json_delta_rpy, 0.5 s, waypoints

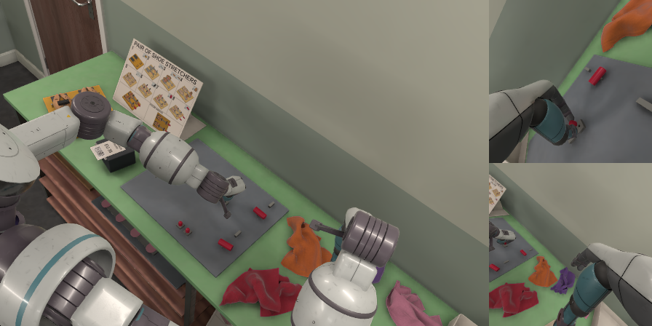R 465 -672 458, 0 0 -100, 100 0 0, 119, tips 21 -14 152, 30 130 154, 6 130 155. L 734 -243 50, 17 30 -94, -93 37 -5, 0, tips 21 -43 153, 24 -73 155, 9 -54 84. Base. Camera -152 -605 1303, 64 23 -74, 46 -88 13

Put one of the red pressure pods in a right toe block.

{"right": {"position": {"x": 0.1, "y": -0.1, "z": 0.6}, "rotation": {"roll": 0.0, "pitch": 0.1, "yaw": 0.0}}, "left": {"position": {"x": -0.4, "y": -0.1, "z": 66.6}, "rotation": {"roll": 0.1, "pitch": 0.1, "yaw": 0.0}, "thumb": {"thumb_x": 1.3, "thumb_y": -11.3, "thumb_z": -3.4}, "index": {"index_x": 1.8, "index_y": 11.9, "index_z": -3.7}, "middle": {"middle_x": 0.0, "middle_y": -2.0, "middle_z": -5.4}}, "base": {"forward": 0.0, "left": -0.3, "turn_left": 0.0}}
